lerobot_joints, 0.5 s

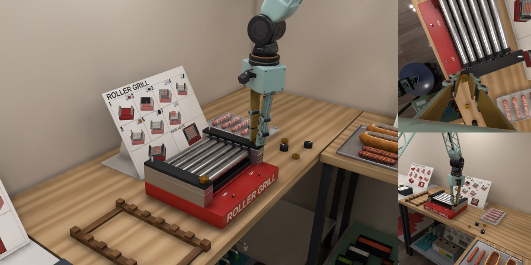R joints 0 38 114 0 29 -61, 725 5 145, 0 0 -100, 88 -48 0, 26. Torso joints 178. Base. Camera 195 1043 688, 54 -73 -42, -80 -60 1
{"j1.pos": -0.4, "j2.pos": 37.5, "j3.pos": 113.9, "j4.pos": -0.1, "j5.pos": 28.6, "j6.pos": -60.7, "grip.pos": 15, "t1.pos": 178.4, "forward.pos": 0.0, "left.pos": 0.0, "turn_left.pos": 0.0}

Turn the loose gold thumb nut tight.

{"j1.pos": -0.4, "j2.pos": 37.5, "j3.pos": 113.9, "j4.pos": 0.1, "j5.pos": 28.7, "j6.pos": -13.1, "grip.pos": 0, "t1.pos": 178.4, "forward.pos": 0.0, "left.pos": 0.0, "turn_left.pos": 0.0}
